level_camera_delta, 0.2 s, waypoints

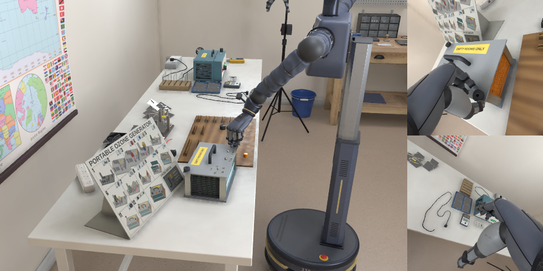R 429 364 2503, 0 100 0, -94 0 33, 96, tips 15 -12 123, 21 106 124, 4 106 125, -13 107 122, -28 104 102. L 129 778 1591, 0 100 0, 82 0 57, 11, tips 15 -28 124, 15 -63 125, 7 -44 72, -10 -40 64, -21 -39 58. Base. Camera 909, 0 42 91, 100 0 0

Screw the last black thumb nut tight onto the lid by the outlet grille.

R500500500 L499500500500524501489t501485496i503515495m500500497r500500497l501500498 B500500500
